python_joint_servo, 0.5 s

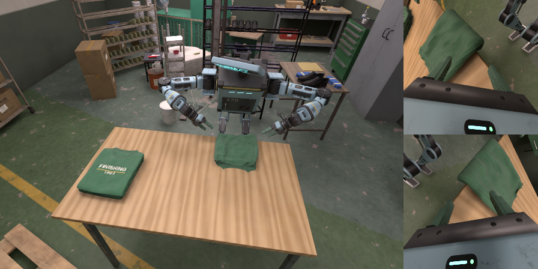R joints 129 78 -108 125 -54 49 -120, 404 -213 85, 1 74 -67, 51 57 64, 83. L joints 131 74 -110 123 -52 48 -122, 409 199 82, -2 -74 -67, -48 59 -64, 85. Torso joints 340. Base. Camera 1595 -114 1045, -75 -9 -65, -13 99 1
right.servo_j([2.256, 1.354, -1.878, 2.181, -0.936, 0.858, -2.096])
right.gripper.move(0.083)
left.servo_j([2.282, 1.286, -1.920, 2.154, -0.911, 0.841, -2.131])
left.gripper.move(0.085)
torso.move(0.340)
base.move(0.000, 0.000, 0.000)

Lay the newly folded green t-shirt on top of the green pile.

right.servo_j([2.195, 1.382, -1.874, 2.249, -1.025, 0.823, -2.340])
right.gripper.move(0.086)
left.servo_j([2.219, 1.320, -1.912, 2.227, -1.013, 0.805, -2.367])
left.gripper.move(0.088)
